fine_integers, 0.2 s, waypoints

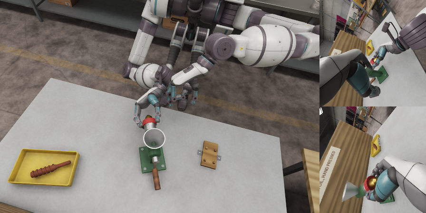R 825 -34 950, 89 45 1, 42 -82 -40, 50, tips 22 20 153, 29 92 154, 5 90 155. L 743 77 1037, 40 20 -89, -43 90 1, 45, tips 21 -13 153, 21 -103 155, 9 -54 92. Base. Camera 1185 70 1659, -53 -10 -84, -29 96 7
82513,-3427,94984,-18694,-554,-17016,5001,2179,2047,15332,2946,9192,15441,534,8984,15455,74287,7733,103717,-5945,26203,1508,4516,2149,-1305,15291,2130,-10317,15459,858,-5404,9244,0,0,0

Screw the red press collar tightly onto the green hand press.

82766,-3728,95249,-18638,-607,-17023,5041,2172,1958,15335,2936,9281,15436,521,9079,15454,74231,7759,103762,-5946,26198,1502,4526,2140,-1290,15290,2169,-10394,15433,858,-5394,9245,1,-3,0
